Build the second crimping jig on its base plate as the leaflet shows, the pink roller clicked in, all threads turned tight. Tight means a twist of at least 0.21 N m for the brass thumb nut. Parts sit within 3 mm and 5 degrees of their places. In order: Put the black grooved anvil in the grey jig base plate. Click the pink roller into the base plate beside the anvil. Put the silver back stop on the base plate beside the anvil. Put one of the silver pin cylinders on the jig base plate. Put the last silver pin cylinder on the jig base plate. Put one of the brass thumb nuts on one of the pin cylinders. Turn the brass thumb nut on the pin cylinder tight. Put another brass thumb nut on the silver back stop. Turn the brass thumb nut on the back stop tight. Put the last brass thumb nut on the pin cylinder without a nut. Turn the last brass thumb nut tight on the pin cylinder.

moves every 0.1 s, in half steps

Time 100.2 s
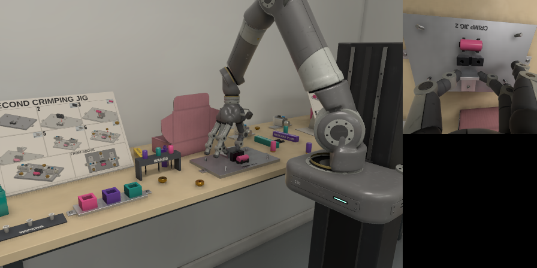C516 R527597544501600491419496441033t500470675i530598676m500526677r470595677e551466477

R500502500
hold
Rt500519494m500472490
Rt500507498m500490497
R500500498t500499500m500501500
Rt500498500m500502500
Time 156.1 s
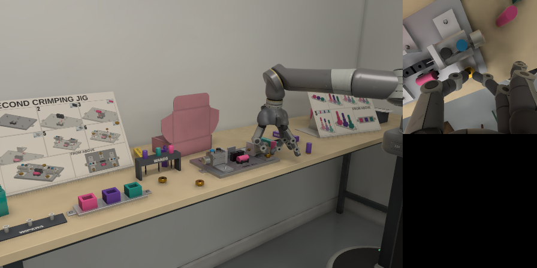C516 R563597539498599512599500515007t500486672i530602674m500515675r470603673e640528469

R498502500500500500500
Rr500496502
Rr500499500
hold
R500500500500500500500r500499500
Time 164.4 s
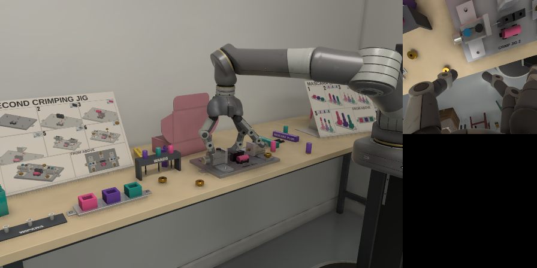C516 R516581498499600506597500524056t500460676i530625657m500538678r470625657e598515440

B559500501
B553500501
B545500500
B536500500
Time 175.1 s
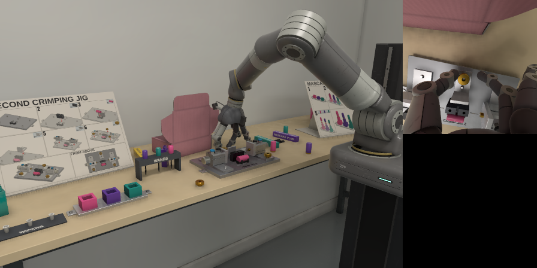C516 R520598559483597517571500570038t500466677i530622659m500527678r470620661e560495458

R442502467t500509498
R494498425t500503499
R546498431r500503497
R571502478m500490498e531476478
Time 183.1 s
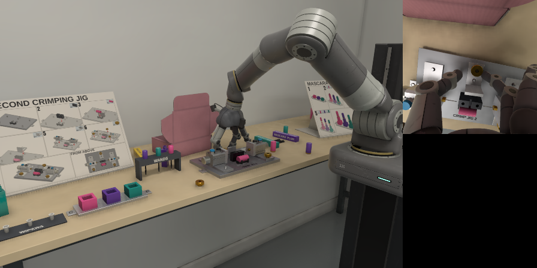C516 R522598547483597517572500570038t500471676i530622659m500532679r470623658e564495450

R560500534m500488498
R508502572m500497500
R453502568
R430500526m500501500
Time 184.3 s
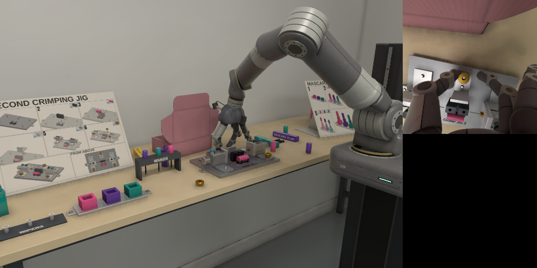C516 R520598559483597517571500570038t500466677i530623659m500526678r470623658e561493459

R440504468t500509498
R492498428t500504499
R546498431t500501500e544484435
R573504478m500491498
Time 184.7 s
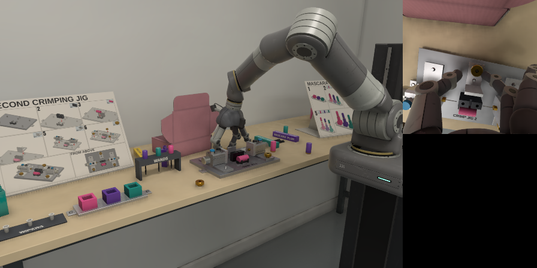C516 R522598547483597517572500570039t500471676i530623659m500532679r470623658e564494451

R560500534m500488497
R507502570m500496499
R455502567m500499500
R430500526t500507499m500501501
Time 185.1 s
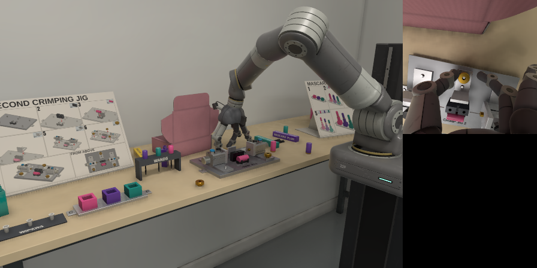C516 R522598557482597517571501570040t500463677i530623659m500526677r470623658e561493459

R441504470t500509498
R492498428t500504499i500503497
R542498430t500501500
R554502470
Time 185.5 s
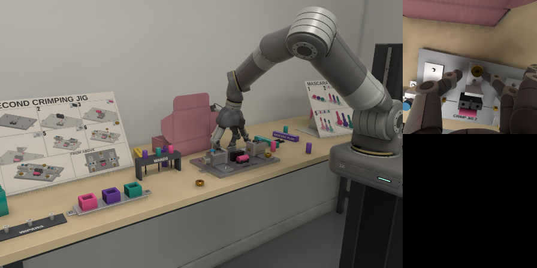C516 R521598547483597517572500570040t500471676i530622659m500533680r470623658e564494451

R535498516500498500500m500488497e503488514
R514502530497488497500
R498500517495478495500m500499500
R494498508496472493500
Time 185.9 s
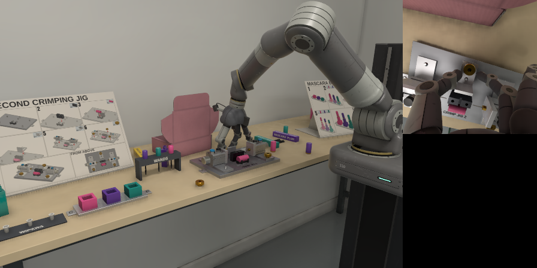C516 R523598552483598514563500578033t500471676i530622659m500526678r470623658e565490457

R493498506496470493500
R492498508496470493500
R491498506496472493500
R491498506494472493500
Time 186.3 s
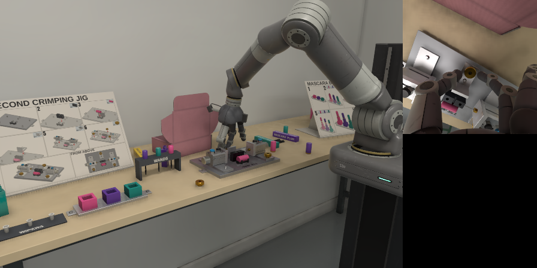C516 R521598553487599507543499590034t500470676i530622659m500527678r470623658e565487464

R491498506494474493500
R497498505497484497500
R500500500
hold
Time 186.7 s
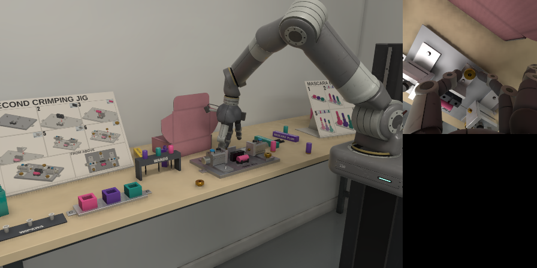C516 R521598554488599504534500594034t500470676i530622659m500527678r470623658e564486469

hold
R500502500t500505500i500502498m500495500
Rt500506500m500494500
R500502500
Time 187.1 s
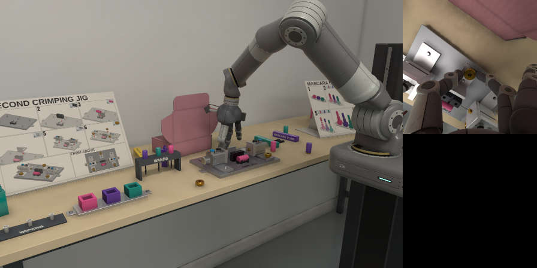C516 R521598554488599504534500594028t500473676i530622660m500524678r470623658e564486469

R500504500t500506500i500503497m500494500
Rt500507498i500503497m500490497r500501499
Rt500519492i500499500m500470486r500498502
R500502500t500531485i500496503m500454473r500494505
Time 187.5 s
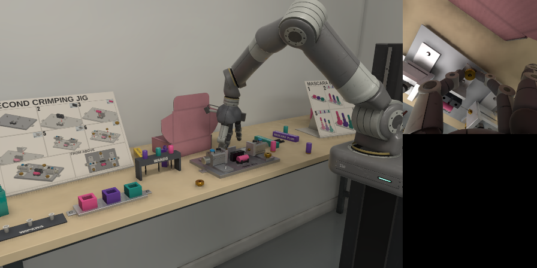C516 R521598554488599504534500594022t500477676i530619662m500522678r470622660e564487469

R500502500500504500500t500534482i500494505m500450468r500491507
R500502500500514500500t500534483i500495504m500450469r500491507
R500500500500526500500i500496503r500492506
R500500500500532500500i500496503r500492505
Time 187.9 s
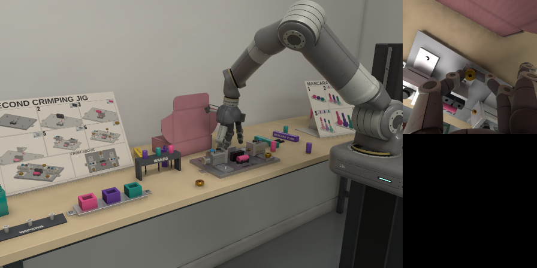C516 R521599553489599505546500589021t500478675i530612668m500521678r470612667e563488467

R500500500500534500500r500492505
R500500500500534500500
R498502500502532500500i500498501r500493504
R500500500502532500500
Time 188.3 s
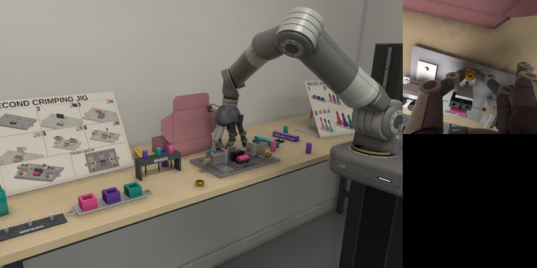C516 R521599553491599509567500574020t500478675i530608670m500521678r470604672e560493463

R500502500500534500500m500450469r500494503e484532479
R500502500500534500500i500497501r500496502
R500500500500530500500i500496502r500496502
R500502500500520500500i500495503r500496502
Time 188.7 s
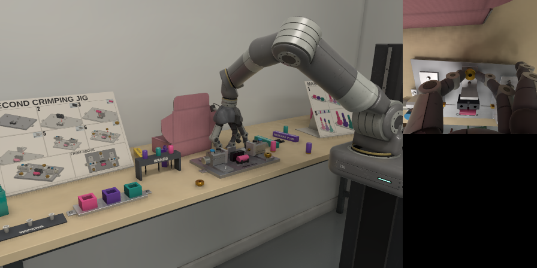C516 R520598553493599510581500559020t500478675i530605672m500521678r470599675e558499458

Ri500494503
hold
hold
Rt500517493i500501500m500472488
Rt500500501i500503499m500499500r500501500
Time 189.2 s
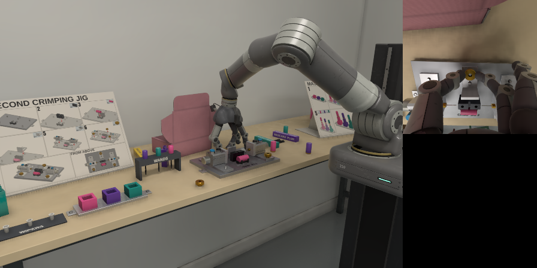C516 R520598553493599510583500556020t500478675i530599674m500521678r470597676e557499458

Rt500498500m500501500
Rt500497500m500502500
Rt500497499m500503499r500499500
Rt500497500m500503500r500499500
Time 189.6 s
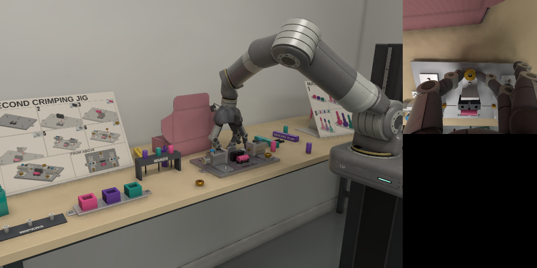C516 R521599553493599510583500556027t500474675i530602673m500524678r470597676e557499458

Rt500497500m500503500
R500498500t500498500i500504497r500505497
Rt500498500i500512492r500516491
Ri500514491m500501500r500517490
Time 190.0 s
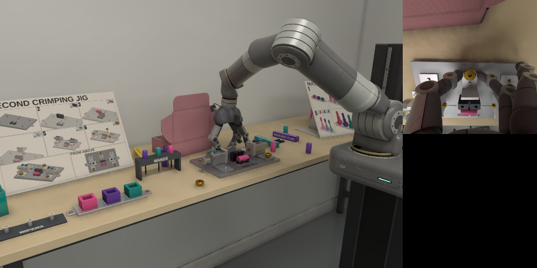C516 R521599553493599511583500556031t500472675i530605671m500527678r470602673e557499458

Ri500516489r500516490
Rt500499501i500512491r500513490
R500498500500492500500r500511491
R502496501498478499500i500505496
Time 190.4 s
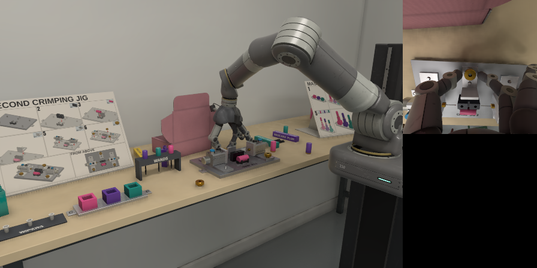C516 R520598553493599510582500558033t500471676i530621660m500527678r470620661e558499458

R502496501498468499500
R500498502500464500500r500502498
R502498500500464500500
R502498500500464500500i500501499r500501499
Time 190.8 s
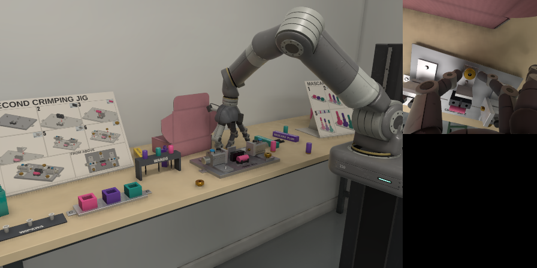C516 R521598553491599507563500577034t500471676i530624658m500527678r470624657e561493463

R500500502500464500500
R500500502500464500500
R500500500500472500500
hold
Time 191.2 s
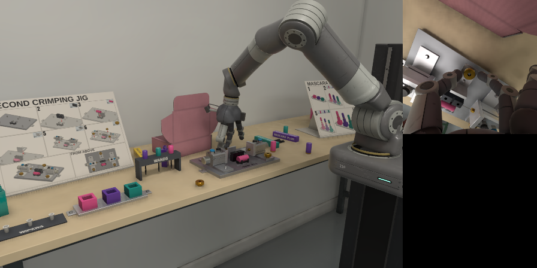C516 R521598554489599505541500591034t500471676i530625657m500527678r470625657e564488468

hold
hold
hold
Rt500506500m500495500
R500502500
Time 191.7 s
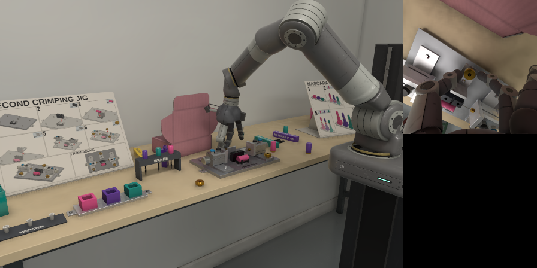C516 R521598554489599505541500591032t500471676i530625657m500527678r470625657e564488468

Rm500495500
R500502500m500495500
R500504500t500500499m500495500
Rt500513495i500497503m500482493r500497503
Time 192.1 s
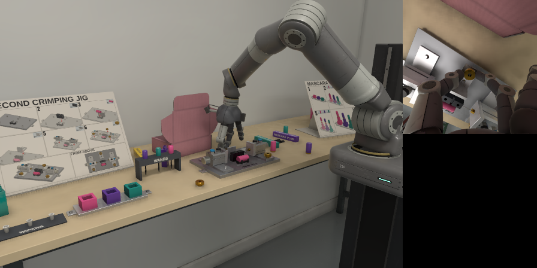C516 R521599554489599505541500591024t500475676i530625657m500522679r470625657e563488468

Rt500526488i500493506m500464481r500493506
R500502500500504500500t500536482m500451469
R500500500500516500500i500492506m500452470r500492506
R500500498500528500500i500492506m500453471r500492506e486520477
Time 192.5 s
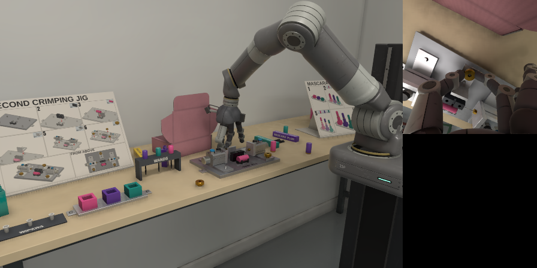C516 R521599554490599505549500587020t500477675i530617664m500520677r470617663e563489467

R500500498500534500500i500492506r500492506
R500500500500536500500i500492505r500492505
R500498500500536500500i500492505r500492505
R500500500502538500500i500492505r500492505
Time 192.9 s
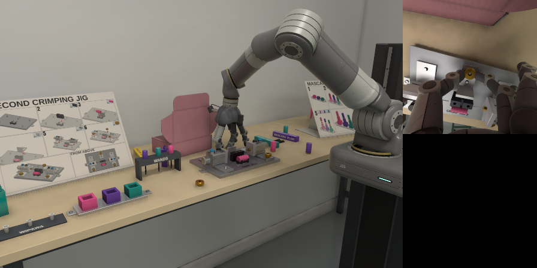C516 R521599553491599508567500574020t500477675i530608670m500520677r470608669e560494462

R497500503502538500500i500492505r500492505
R495498505500534500500i500492504r500492505
R496498507500522502500
R498498507500510502500
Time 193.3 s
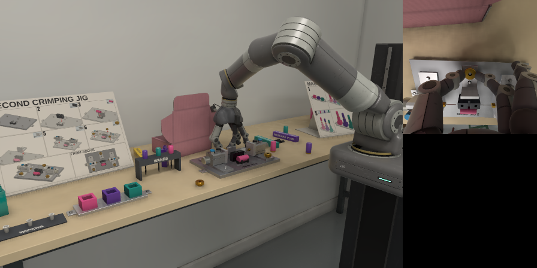C516 R521599553494599510583500556020t500478675i530598675m500520677r470599675e557499458

Ri500496501r500499500
hold
R500500500500500500500
Ri500499501r500498501
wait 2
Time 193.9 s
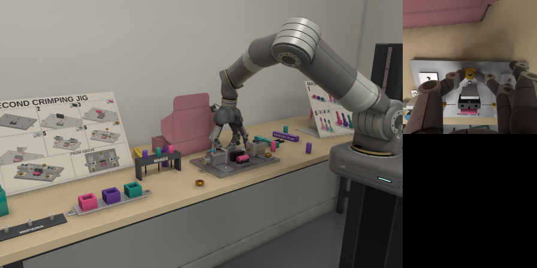C516 R521599553494599510583500556020t500478675i530595676m500520677r470596676e557499458

Rt500529487m500458477
R499500502t500512496m500481493
R499498504t500499500m500500501r500501499
Rt500498500m500501500
R499500504t500497500m500502500
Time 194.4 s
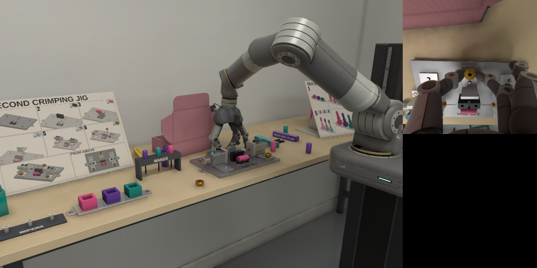C516 R521599553494599510583500556024t500475675i530594677m500522678r470596676e557499458

Rt500497499m500503499r500501500
hold
hold
Rt500499500i500510495m500502500r500509495
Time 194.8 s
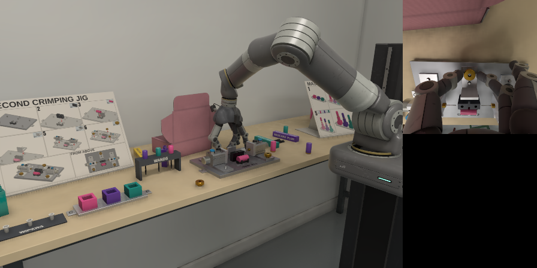C516 R521599553494599510583500556029t500473675i530594677m500525677r470598676e557499459

Rt500498501i500517491r500516491
Ri500523486m500502500r500516490
Rm500502501r500514490
R500498500i500513490r500507494
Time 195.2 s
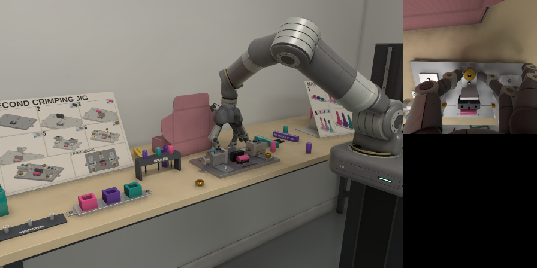C516 R521599553494599510583500556032t500471675i530615665m500527678r470612667e557499459

R500496502500488500500i500509493r500508494
R499494504500472500500
R499494504500466500500i500504497
R500496502500464500500r500505496
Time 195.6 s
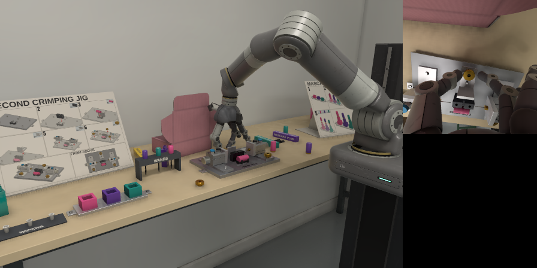C516 R520598554492599508570500572034t500471676i530625657m500528678r470619662e559495462

R500498500500464500500r500505495
R500500502500464500500r500505495
R500500502500464500500
R500500500500466500500
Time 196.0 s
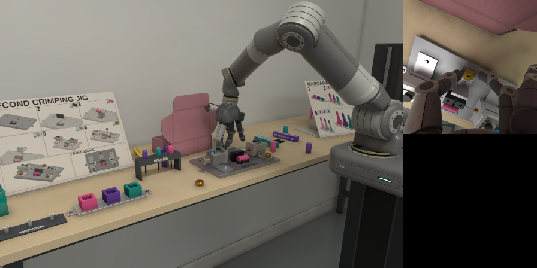C516 R520598554490599506547500588034t500471676i530623658m500528678r470620661e562489467

R500500500500476500500
hold
hold
R503500495500502502500t500502501m500497500
